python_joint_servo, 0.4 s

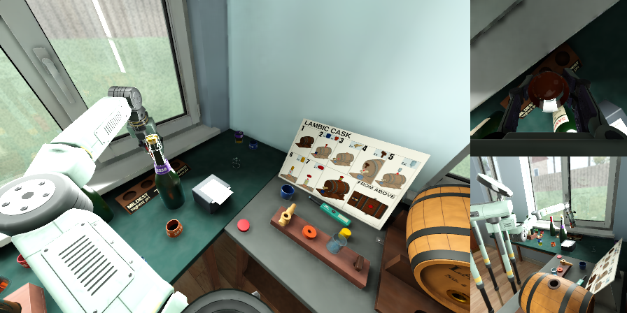R joints -60 104 86 65 81 84 -13, 852 283 180, 27 2 -96, 11 -99 1, 52. Torso joints 599. Base. Head -6 38. Camera 242 -9 582, 78 -8 -61, -11 -99 0
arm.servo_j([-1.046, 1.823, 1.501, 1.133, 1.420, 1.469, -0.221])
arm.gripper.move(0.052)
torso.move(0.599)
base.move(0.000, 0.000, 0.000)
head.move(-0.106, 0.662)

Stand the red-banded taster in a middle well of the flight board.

arm.servo_j([-1.065, 1.715, 1.562, 1.164, 1.481, 1.365, -0.153])
arm.gripper.move(0.047)
head.move(-0.107, 0.660)
